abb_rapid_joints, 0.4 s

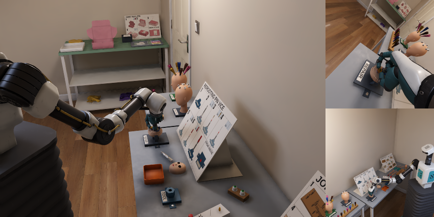R joints 37 8 63 32 -69 -42, 621 -228 64, 4 3 -100, 81 58 5, 0, tips 9 36 106, 27 56 108, 6 45 69, -10 41 62, -21 40 57. Torso joints 414. Base. Camera -492 -878 778, 80 42 -42, 45 -89 -4
MoveAbsJ [37.2,7.8,62.5,31.9,-68.7,-41.8], vmax, fine, tool0;
g_MoveTo 0.0;
Set_thumb [9.1,36.0,106.0];
Set_index [26.9,56.2,108.1];
Set_middle [6.4,44.5,69.4];
Set_ring [-9.8,41.0,62.3];
Set_little [-21.2,40.4,56.7];
Set_torso [413.6];
Set_base [0.0,0.0,0.0];

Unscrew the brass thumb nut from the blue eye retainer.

MoveAbsJ [37.3,7.8,62.3,31.9,-68.6,-41.9], vmax, fine, tool0;
g_MoveTo 6.6;
Set_thumb [16.4,31.3,105.5];
Set_index [19.8,62.6,108.1];
Set_middle [6.3,44.6,68.7];
Set_ring [-9.9,41.0,61.9];
Set_little [-20.8,40.4,56.9];
Set_base [0.2,0.1,0.0];
